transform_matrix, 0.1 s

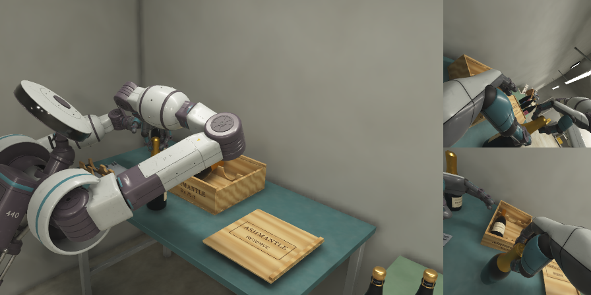R 590 45 283, -1 0 -100, 97 -23 -1, 22, tips 21 36 153, 30 83 155, 6 74 152. L 689 211 282, -51 -86 0, -86 51 0, 108, tips 21 6 153, 30 -123 155, 6 -122 155. Base. Camera -406 -1176 930, 69 61 -38, 67 -74 4
right matrix: 0.226 0.974 -0.010 0.590 0.974 -0.226 -0.001 0.045 -0.003 -0.009 -1.000 0.283; gripper: 0.022; thumb: 0.021 0.036 0.153; index: 0.030 0.083 0.155; middle: 0.006 0.074 0.152
left matrix: -0.002 -0.858 -0.514 0.689 -0.002 0.514 -0.858 0.211 1.000 0.000 -0.002 0.282; gripper: 0.108; thumb: 0.021 0.006 0.153; index: 0.030 -0.123 0.155; middle: 0.006 -0.122 0.155
base: 0.000 0.000 0.000

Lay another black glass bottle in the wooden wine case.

right matrix: 0.226 0.974 -0.007 0.588 0.974 -0.226 0.002 0.046 0.000 -0.007 -1.000 0.312; gripper: 0.007; thumb: 0.025 0.059 0.146; index: 0.029 0.062 0.149; middle: 0.006 0.072 0.152
left matrix: -0.003 -0.858 -0.514 0.687 -0.002 0.514 -0.858 0.211 1.000 -0.002 -0.003 0.283
